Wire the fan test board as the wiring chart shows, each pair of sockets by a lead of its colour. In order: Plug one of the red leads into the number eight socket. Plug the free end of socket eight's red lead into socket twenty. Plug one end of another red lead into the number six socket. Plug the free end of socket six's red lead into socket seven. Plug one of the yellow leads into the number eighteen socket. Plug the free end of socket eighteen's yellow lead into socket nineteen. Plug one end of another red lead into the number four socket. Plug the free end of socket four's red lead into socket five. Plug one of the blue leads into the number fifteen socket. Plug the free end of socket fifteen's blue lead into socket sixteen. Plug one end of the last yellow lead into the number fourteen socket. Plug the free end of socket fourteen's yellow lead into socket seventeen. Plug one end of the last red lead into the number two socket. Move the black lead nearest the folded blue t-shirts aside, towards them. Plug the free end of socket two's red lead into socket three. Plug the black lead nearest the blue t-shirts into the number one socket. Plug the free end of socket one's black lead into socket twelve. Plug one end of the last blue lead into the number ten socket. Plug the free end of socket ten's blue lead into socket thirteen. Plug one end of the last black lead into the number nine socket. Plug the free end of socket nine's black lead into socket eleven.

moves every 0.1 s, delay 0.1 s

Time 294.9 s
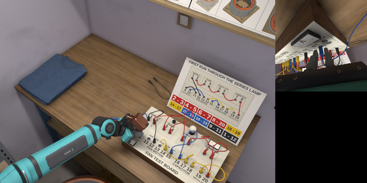C548 R501768423569566529461500592020

R487458499495504512503
R488452502493506517500
R488449506492507520504
R488449510492507522500
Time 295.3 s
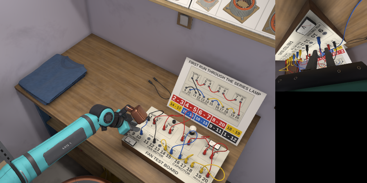C548 R497754423559578521466500594024

R486450515492507523500
R482459524493507523500
R478470533493507523500
R474483541494508523503
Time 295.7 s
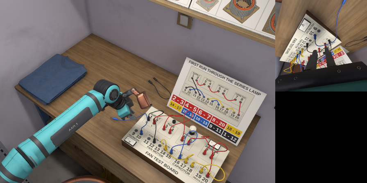C548 R492740430539592511474499597024

R471493546494508523500
R470500548495508524500
R469504549495507524500
R469508549496507524500
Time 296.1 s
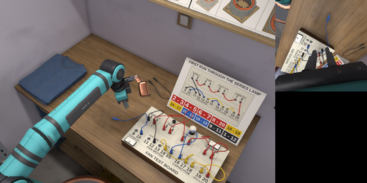C548 R482738445514599503483499599027

R469513548496507524500
R472522542497508524500
R476531535497508524500
R481536526498507520500
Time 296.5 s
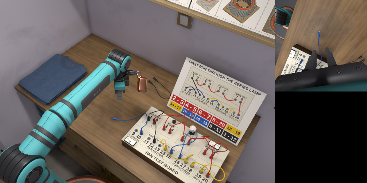C548 R473745460488599499492500600027

R486536518499505515500
R491527510500503509500
hold
hold
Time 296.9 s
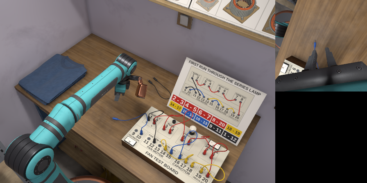C548 R470755465474597499496500600027

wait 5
R499499499
hold
hold
R497503488500505499500
R495510478500510498500
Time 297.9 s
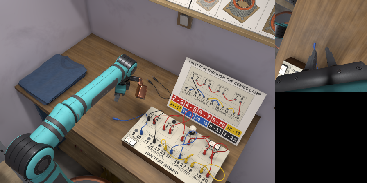C548 R470755465474597499497500600027

R494523474500515496500
R495534478500517496500
R497542484500518496500
R498542488499516496500
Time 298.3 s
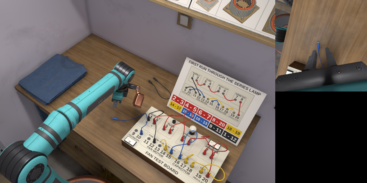C548 R468763458478597503513500599027

R498537490499512497500
R498530491500508498500
R499519494
R499509496500502499500
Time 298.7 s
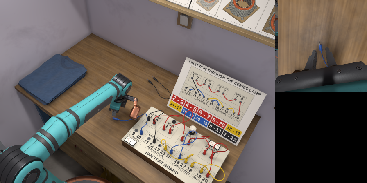C548 R467776455481598505527500596027

hold
hold
hold
R500508500
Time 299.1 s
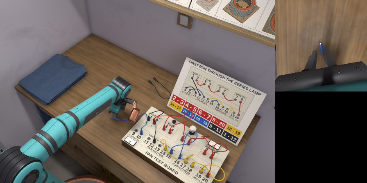C548 R467777454482598505528500596027

R500516500
R500521500
R499520499
R499517498
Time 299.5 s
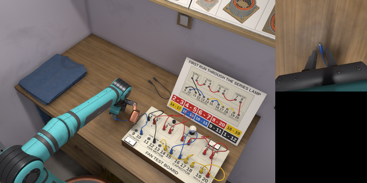C548 R467782455482598505528500596027

R499514499
hold
R500504499
hold
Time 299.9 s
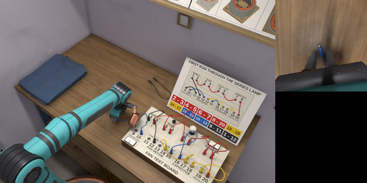C548 R467787454482598505528500596027

hold
R500499499500500500473
hold
hold
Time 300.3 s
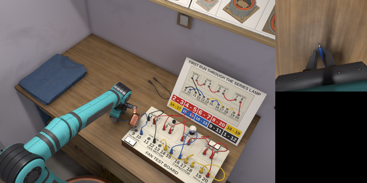C548 R467787454482598505528500596012

hold
R499498500
R499491500
R499483499
R500474499
